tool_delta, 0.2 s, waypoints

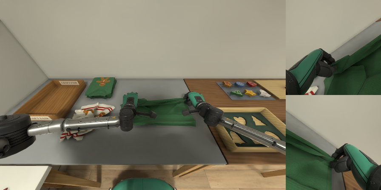R 272 449 405, 0 86 51, 0 -51 86, 1, tips 16 42 123, 20 58 125, 3 58 125, -13 53 121, -28 55 109. L -44 428 375, 1 86 50, 1 50 -86, 0, tips 16 -45 122, 20 -59 125, 4 -56 124, -12 -53 122, -28 -55 110. Base. Head 0 36. Camera 482, 0 70 72, 100 0 0

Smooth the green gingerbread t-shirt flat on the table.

R500497501494500500499t501513495i500489496m500494498r500501500l500501500 L500512503505499501500t501489495i500510496m501502499r500499500l500501500 B501500500
